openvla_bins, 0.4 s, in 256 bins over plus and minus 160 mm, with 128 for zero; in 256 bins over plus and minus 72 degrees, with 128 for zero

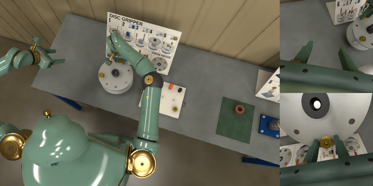R -116 -186 1110, 0 29 96, -96 -26 8, 38. L -424 -191 986, 46 -22 86, 69 70 -19, 66. Base. Camera 2007, 1 -28 -96

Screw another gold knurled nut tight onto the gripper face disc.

128 128 128 128 124 115 89 128 128 128 128 128 128 152 128 128 128
